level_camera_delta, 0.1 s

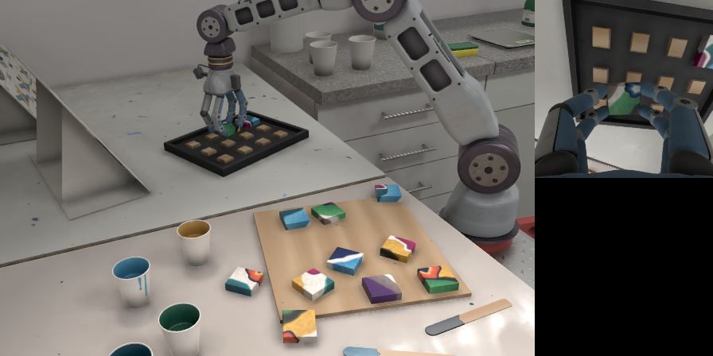R -128 513 1269, -1 100 0, 60 0 80, 44, tips 18 -30 146, 18 30 146, -18 30 146, -18 -30 146. Camera 1484, -2 47 88, 100 5 0

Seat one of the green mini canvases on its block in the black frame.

R468507551500512500485t500503499i500495499m500493499r500506499
